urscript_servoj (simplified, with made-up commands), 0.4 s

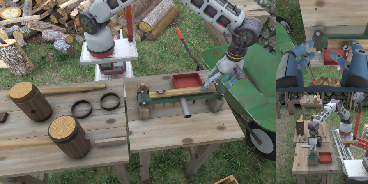R joints -51 49 63 0 68 141, 729 550 162, 0 0 -100, -1 -100 0, 89, tips 18 -28 147, 18 77 145, -18 28 146, -18 -28 146. Torso joints 411. Base. Camera 1194 147 739, -63 5 -78, 11 99 -3
servoj([-0.8873, 0.8563, 1.1023, -0.0005, 1.1842, 2.4659])
rq_move(74)
set_thumb([0.018, -0.028, 0.147])
set_index([0.018, 0.077, 0.145])
set_middle([-0.018, 0.028, 0.146])
set_ring([-0.018, -0.028, 0.146])
set_torso([0.411])
set_base([0.000, 0.000, 0.0000])

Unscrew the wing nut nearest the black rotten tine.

servoj([-0.8528, 0.7671, 1.2036, -0.0008, 1.1699, 2.4253])
rq_move(81)
set_thumb([0.018, -0.027, 0.146])
set_index([0.018, 0.074, 0.147])
set_base([0.000, 0.000, 0.0003])
